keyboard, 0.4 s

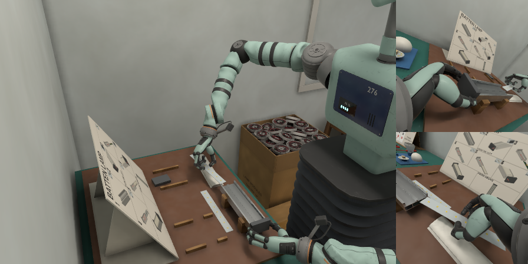R 31 654 891, 26 89 -37, -82 0 -57, 10, tips 15 22 91, 15 53 92, 6 37 56. L 174 656 618, -37 25 90, 93 2 37, 54, tips 13 -6 105, 17 -73 105, 4 -73 105. Base. Camera 1532, 0 49 87, 100 0 0

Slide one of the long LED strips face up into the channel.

R> d3 f2 s7 x3 L> x15
